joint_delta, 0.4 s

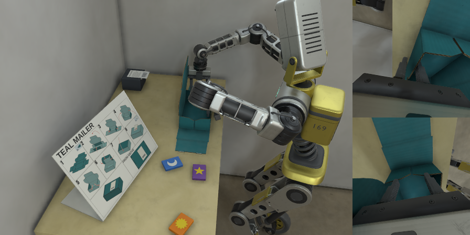R joints 108 31 -118 80 -66 73 -68, 514 -165 83, -3 8 -100, -94 -33 0, 66. L joints 113 18 -122 113 -92 37 25, 389 -32 55, 17 -39 -91, 94 33 3, 22. Torso joints 381. Base. Camera 23 1106 960, 35 -71 -62, -90 -44 0

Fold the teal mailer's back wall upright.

R481491494481505505493501 L550553522533584533410500 T499 B500500500
